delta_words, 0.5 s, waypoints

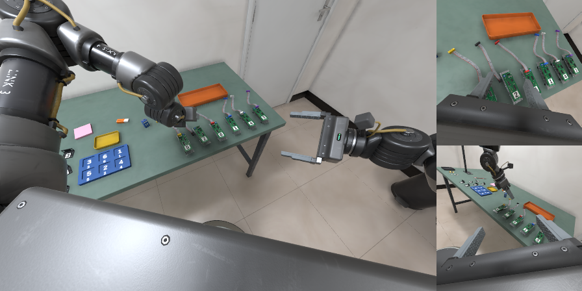R 208 325 268, -85 30 44, 29 -43 86, 110. L -122 421 440, 11 74 66, 99 -7 -9, 64. Camera 576, 0 82 57, 100 0 0

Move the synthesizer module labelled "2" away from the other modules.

R right 0 L right 47 down 27 near 31 tipnear 15 ccw 21 tipright 1 close 6
